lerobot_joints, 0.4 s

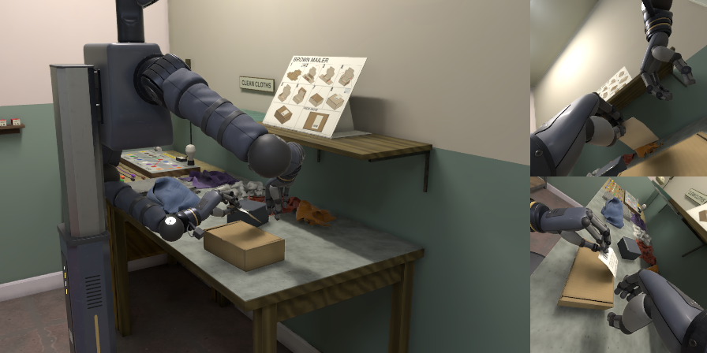R joints 37 58 -64 114 77 -48 -34, 403 -166 170, 1 0 -100, 23 97 0, 36, tips 15 22 124, 21 73 125, 4 73 125, -12 73 122, -27 75 109. L joints -13 1 -62 79 -123 -79 112, 341 -36 162, 92 14 -36, -35 -5 -93, 0, tips 15 -42 123, 22 -52 125, 4 -55 125, -12 -51 121, -28 -50 110. Torso joints 829. Base. Camera -382 -1458 651, 49 84 -24, 86 -50 0
{"right_j1.pos": 36.5, "right_j2.pos": 58.5, "right_j3.pos": -63.8, "right_j4.pos": 113.6, "right_j5.pos": 77.5, "right_j6.pos": -48.5, "right_j7.pos": -34.1, "right_grip.pos": 37, "right_thumb_x.pos": 14.9, "right_thumb_y.pos": 21.7, "right_thumb_z.pos": 123.9, "right_index_x.pos": 21.1, "right_index_y.pos": 72.7, "right_index_z.pos": 125.1, "right_middle_x.pos": 3.8, "right_middle_y.pos": 72.6, "right_middle_z.pos": 125.3, "right_ring_x.pos": -12.2, "right_ring_y.pos": 73.0, "right_ring_z.pos": 121.6, "right_little_x.pos": -27.0, "right_little_y.pos": 75.0, "right_little_z.pos": 109.0, "left_j1.pos": -13.4, "left_j2.pos": 0.9, "left_j3.pos": -61.8, "left_j4.pos": 79.4, "left_j5.pos": -122.7, "left_j6.pos": -79.4, "left_j7.pos": 111.7, "left_grip.pos": 0, "left_thumb_x.pos": 15.0, "left_thumb_y.pos": -42.1, "left_thumb_z.pos": 123.5, "left_index_x.pos": 21.8, "left_index_y.pos": -52.2, "left_index_z.pos": 125.1, "left_middle_x.pos": 4.3, "left_middle_y.pos": -54.9, "left_middle_z.pos": 124.9, "left_ring_x.pos": -12.0, "left_ring_y.pos": -51.1, "left_ring_z.pos": 121.0, "left_little_x.pos": -27.6, "left_little_y.pos": -50.4, "left_little_z.pos": 109.6, "t1.pos": 828.7, "forward.pos": 0.0, "left.pos": 0.0, "turn_left.pos": 0.0}

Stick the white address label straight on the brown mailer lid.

{"right_j1.pos": 38.6, "right_j2.pos": 45.3, "right_j3.pos": -67.9, "right_j4.pos": 107.7, "right_j5.pos": 73.8, "right_j6.pos": -52.8, "right_j7.pos": -37.6, "right_grip.pos": 38, "right_thumb_x.pos": 15.1, "right_thumb_y.pos": 21.4, "right_thumb_z.pos": 123.9, "right_index_x.pos": 21.1, "right_index_y.pos": 72.7, "right_index_z.pos": 125.7, "right_middle_x.pos": 3.8, "right_middle_y.pos": 72.8, "right_middle_z.pos": 125.4, "right_ring_x.pos": -12.2, "right_ring_y.pos": 72.9, "right_ring_z.pos": 121.6, "right_little_x.pos": -27.0, "right_little_y.pos": 74.9, "right_little_z.pos": 109.0, "left_j1.pos": -12.3, "left_j2.pos": -1.5, "left_j3.pos": -62.6, "left_j4.pos": 71.0, "left_j5.pos": -122.0, "left_j6.pos": -81.5, "left_j7.pos": 116.0, "left_grip.pos": 0, "left_thumb_x.pos": 16.7, "left_thumb_y.pos": -50.4, "left_thumb_z.pos": 120.5, "left_index_x.pos": 20.7, "left_index_y.pos": -44.4, "left_index_z.pos": 121.9, "left_middle_x.pos": 4.5, "left_middle_y.pos": -52.3, "left_middle_z.pos": 123.5, "left_ring_x.pos": -12.0, "left_ring_y.pos": -51.1, "left_ring_z.pos": 121.1, "left_little_x.pos": -27.6, "left_little_y.pos": -50.3, "left_little_z.pos": 109.6, "t1.pos": 828.7, "forward.pos": 0.0, "left.pos": 0.0, "turn_left.pos": 0.0}
